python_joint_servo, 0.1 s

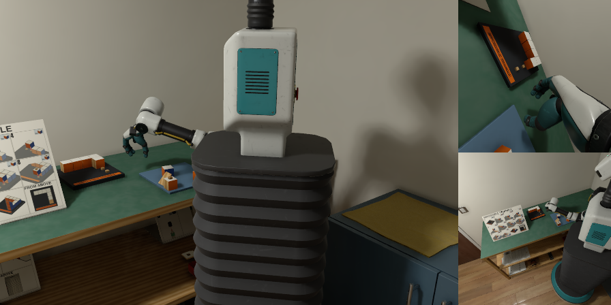R joints 9 17 100 -10 -77 13, 467 -408 93, -8 -31 -95, 95 -30 2, 47, tips 15 16 124, 24 78 126, 7 78 126, -10 41 66, -21 40 59. Torso joints 453. Base. Camera -100 1121 639, 14 -94 -32, -99 -15 1
arm.servo_j([0.155, 0.296, 1.741, -0.181, -1.341, 0.228])
arm.gripper.move(0.047)
arm.move_thumb(0.015, 0.016, 0.124)
arm.move_index(0.024, 0.078, 0.126)
arm.move_middle(0.007, 0.078, 0.126)
arm.move_ring(-0.010, 0.041, 0.066)
arm.move_little(-0.021, 0.040, 0.059)
torso.move(0.453)
base.move(0.000, 0.000, 0.000)

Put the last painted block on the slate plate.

arm.servo_j([0.093, 0.266, 1.801, -0.307, -1.465, 0.459])
arm.move_ring(-0.010, 0.041, 0.065)
arm.move_little(-0.022, 0.040, 0.058)
